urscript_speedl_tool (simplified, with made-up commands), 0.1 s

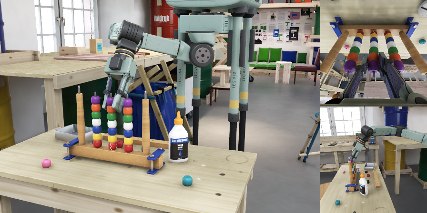R -147 228 1020, -20 85 -48, 92 0 -38, 26. Camera 414, 0 23 97, 100 0 0

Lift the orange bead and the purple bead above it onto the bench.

speedl(in_tool([-0.040, 0.001, -0.064, 0.00, 0.00, 0.00]), a=5)
rq_move(255)
